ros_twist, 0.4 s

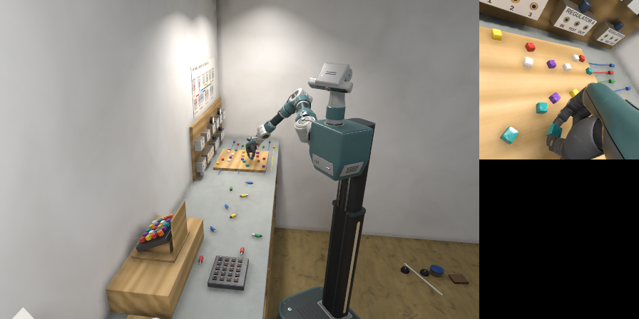R 58 -752 65, 0 1 -100, 23 -97 -1, 4, tips 15 33 124, 16 60 125, 6 44 63, -10 42 56, -22 41 51. Base. Camera 942 1001 866, -38 -84 -39, -91 42 0

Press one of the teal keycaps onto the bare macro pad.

twist: {linear: {x: 0.101, y: 0.119, z: 0.106}, angular: {x: 0.00, y: 0.00, z: 0.43}}
gripper: {position: 0.000}
thumb: {thumb_x: 0.000, thumb_y: 0.000, thumb_z: 0.000}
index: {index_x: 0.000, index_y: 0.000, index_z: 0.000}
middle: {middle_x: 0.000, middle_y: 0.000, middle_z: 0.000}
ring: {ring_x: 0.000, ring_y: 0.000, ring_z: 0.000}
little: {little_x: 0.000, little_y: 0.000, little_z: 0.000}
cmd_vel: {linear: {x: 0.000, y: 0.000}, angular: {z: 0.000}}
